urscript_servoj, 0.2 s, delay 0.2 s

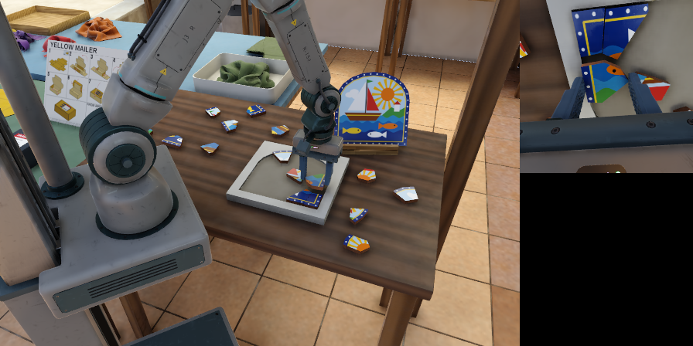R joints -5 36 -3 120 5 24 136, 493 19 56, 0 0 -100, -67 74 0, 52. Torso joints 609. Base. Camera 65 -648 690, 30 73 -62, 91 -41 -3
servoj([-0.0940, 0.6344, -0.0591, 2.0874, 0.0840, 0.4189, 2.3731])
rq_move(134)
set_torso([0.609])
set_base([0.000, 0.000, 0.0000])

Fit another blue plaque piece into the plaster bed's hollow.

servoj([-0.0886, 0.6555, -0.0552, 2.0877, 0.0843, 0.3974, 2.3615])
rq_move(159)
set_base([0.000, 0.000, 0.0002])
